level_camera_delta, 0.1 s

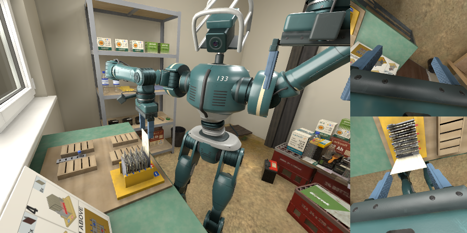R -101 280 558, 0 100 0, -51 0 86, 77. L 245 44 296, 0 100 0, 80 0 -59, 110. Base. Camera 1350, 2 36 93, 100 -5 0

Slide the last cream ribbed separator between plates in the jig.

R500535500500500500490 L500500500 B500500500
